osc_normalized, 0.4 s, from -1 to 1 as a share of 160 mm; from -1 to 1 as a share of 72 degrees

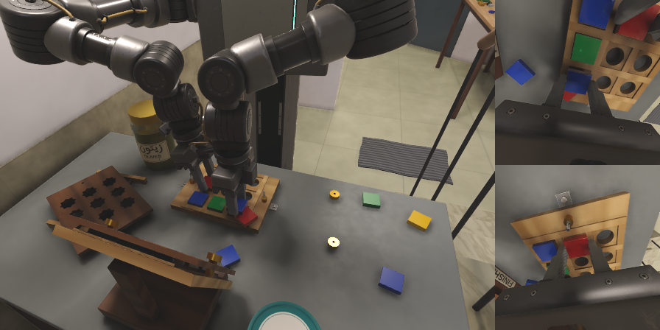R 427 -104 37, 4 19 -98, -98 19 0, 37. L 499 -12 46, 2 1 -100, -98 19 -1, 37. Base. Camera 913 101 517, -75 -15 -65, -17 98 -4

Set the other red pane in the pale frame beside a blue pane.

[-0.001, 0.000, 0.062, 0.000, 0.000, 0.000, 0.51, -0.002, 0.007, 0.062, 0.000, 0.000, 0.000, 0.51, 0.000, 0.000, 0.000]
